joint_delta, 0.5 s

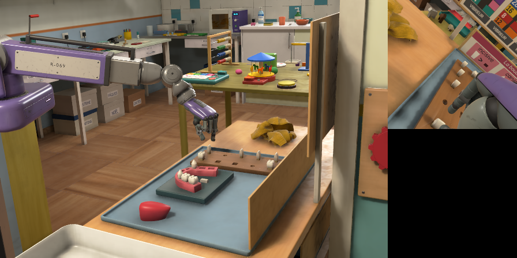R joints -8 80 72 -24 -48 40, 699 46 75, 1 0 -100, 93 -37 1, 6, tips 15 30 122, 15 66 123, 6 37 86, -8 31 78, -18 32 70. Torso joints 676. Base. Camera 786 -1348 539, -9 95 -30, 100 8 -5

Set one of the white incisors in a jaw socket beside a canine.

R501483505492515511498t500502500i500498500m500500500r500500499l501500500 B500500500
